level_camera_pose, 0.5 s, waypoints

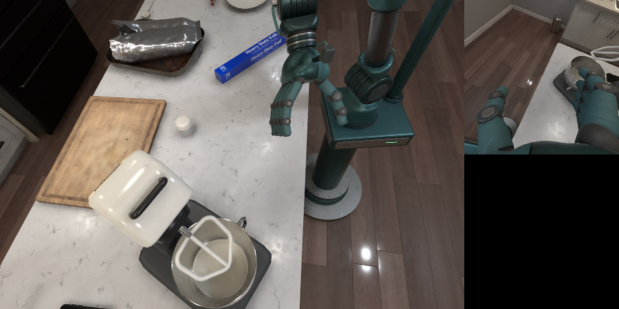R 115 489 362, 9 62 -78, -96 -15 -24, 121, tips 0 -70 145, 35 69 147, 12 69 147, -12 69 147, -35 69 147. Camera 1790, -9 85 51, 99 10 0
R529622340509562422404485476121t500500500i500500500m500500500r500500500l500500500

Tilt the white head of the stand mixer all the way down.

R482612335480550416408460498122t500499500i500501500m500501500r500501500l500501500
